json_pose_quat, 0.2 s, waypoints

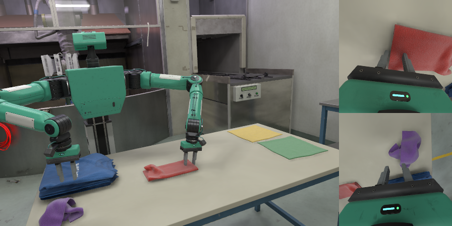R 650 -254 967, -1 0 -100, -28 -96 0, 36. L 562 346 817, -3 -16 -99, -10 -98 16, 40. Base. Camera 1546 -249 1383, -87 44 -23, 46 88 -7
{"right": {"position": [0.650, -0.254, 0.967], "rotation": [0.000, 0.990, -0.141, -0.005], "gripper": 0.036}, "left": {"position": [0.562, 0.346, 0.817], "rotation": [0.080, 0.995, -0.050, -0.009], "gripper": 0.040}, "base": [0.000, 0.000, 0.000]}

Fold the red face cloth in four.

{"right": {"position": [0.650, -0.254, 0.968]}, "left": {"position": [0.561, 0.346, 0.812], "rotation": [0.080, 0.995, -0.050, -0.008]}}
